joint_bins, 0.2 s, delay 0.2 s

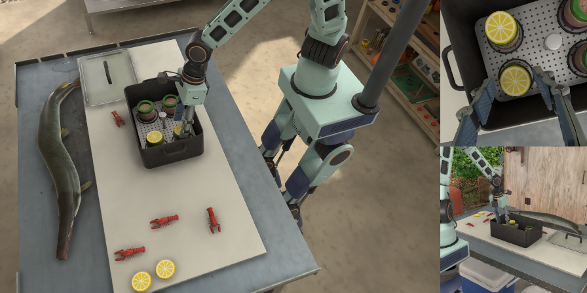R joints -35 20 -41 126 33 27 -30, 477 -7 114, 26 0 -97, -1 -100 -1, 61. Torso joints 429. Base. Camera 608 697 957, -21 -56 -81, -94 33 1

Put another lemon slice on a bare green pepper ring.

108 133 121 113 125 142 139 123 128 128 128 128
